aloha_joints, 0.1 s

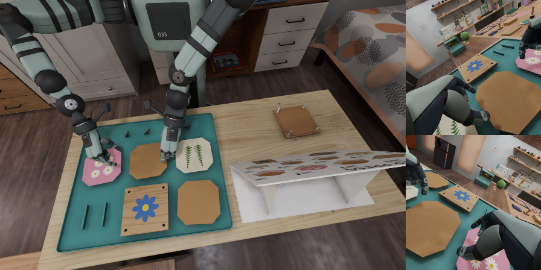R joints 109 52 54 105 27 8 -38, 553 -179 65, -3 38 -93, 100 10 0, 30, tips 12 10 105, 12 68 106, 5 37 63, -9 34 55. L joints 122 2 38 104 25 19 21, 537 -19 64, 2 -38 -93, -99 -10 2, 29, tips 13 -10 104, 12 -68 105, 5 -36 62, -9 -34 56. Torso joints 659. Base. Camera 803 147 619, -52 -5 -85, -3 100 -4
[2.134, 0.034, 0.668, 1.811, 0.438, 0.332, 0.360, 0.37, 0.013, -0.010, 0.104, 0.012, -0.068, 0.105, 0.005, -0.036, 0.062, -0.009, -0.034, 0.056, 1.906, 0.903, 0.944, 1.825, 0.468, 0.132, -0.665, 0.37, 0.012, 0.010, 0.105, 0.012, 0.068, 0.106, 0.005, 0.037, 0.063, -0.009, 0.034, 0.055, 0.659, 0.000, 0.000, 0.000]

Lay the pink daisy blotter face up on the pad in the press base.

[2.090, -0.117, 0.756, 1.665, 0.580, 0.283, 0.478, 0.37, 0.012, -0.010, 0.104, 0.012, -0.069, 0.105, 0.005, -0.036, 0.062, -0.009, -0.034, 0.056, 1.928, 0.963, 0.904, 1.708, 0.451, -0.028, -0.805, 0.38, 0.012, 0.009, 0.105, 0.012, 0.069, 0.106, 0.005, 0.037, 0.062, -0.009, 0.034, 0.055, 0.659, 0.000, 0.000, 0.000]
